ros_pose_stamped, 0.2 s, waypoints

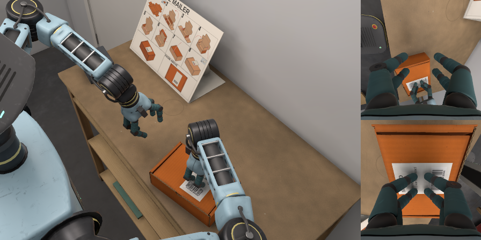R 460 -58 87, 2 1 -100, -97 -24 -2, 12, tips 18 -14 131, 19 14 131, -19 14 131, -19 -15 131. L 419 148 174, 31 -7 -95, 95 9 31, 49, tips 19 33 131, 19 -33 131, -19 -33 131, -19 33 131. Base. Camera 83 -454 1018, 39 50 -77, 79 -61 0
right_pose: {position: {x: 0.4601, y: -0.0581, z: 0.0872}, orientation: {x: -0.786, y: 0.618, z: -0.003, w: 0.009}}
right_gripper: {position: 0.0117}
right_thumb: {thumb_x: 0.0182, thumb_y: -0.0139, thumb_z: 0.1306}
right_index: {index_x: 0.0186, index_y: 0.0140, index_z: 0.1308}
right_middle: {middle_x: -0.0186, middle_y: 0.0143, middle_z: 0.1310}
right_ring: {ring_x: -0.0186, ring_y: -0.0151, ring_z: 0.1312}
left_pose: {position: {x: 0.4186, y: 0.1477, z: 0.1737}, orientation: {x: 0.669, y: 0.725, z: 0.081, w: 0.141}}
left_gripper: {position: 0.0494}
left_thumb: {thumb_x: 0.0186, thumb_y: 0.0330, thumb_z: 0.1313}
left_index: {index_x: 0.0186, index_y: -0.0326, index_z: 0.1310}
left_middle: {middle_x: -0.0186, middle_y: -0.0329, middle_z: 0.1312}
left_ring: {ring_x: -0.0186, ring_y: 0.0330, ring_z: 0.1309}
base: {forward: 0.0000, left: 0.0000, turn_left: 0.000}

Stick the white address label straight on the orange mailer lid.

right_pose: {position: {x: 0.4576, y: -0.0603, z: 0.0824}, orientation: {x: -0.787, y: 0.617, z: 0.000, w: 0.001}}
right_gripper: {position: 0.0128}
right_thumb: {thumb_x: 0.0182, thumb_y: -0.0143, thumb_z: 0.1308}
right_index: {index_x: 0.0186, index_y: 0.0142, index_z: 0.1309}
right_middle: {middle_x: -0.0186, middle_y: 0.0141, middle_z: 0.1310}
right_ring: {ring_x: -0.0186, ring_y: -0.0075, ring_z: 0.1298}
left_pose: {position: {x: 0.4191, y: 0.1476, z: 0.1734}, orientation: {x: 0.669, y: 0.726, z: 0.082, w: 0.140}}
left_gripper: {position: 0.0493}
left_thumb: {thumb_x: 0.0186, thumb_y: 0.0327, thumb_z: 0.1313}
left_index: {index_x: 0.0186, index_y: -0.0330, index_z: 0.1307}
left_middle: {middle_x: -0.0186, middle_y: -0.0330, middle_z: 0.1311}
left_ring: {ring_x: -0.0186, ring_y: 0.0331, ring_z: 0.1309}
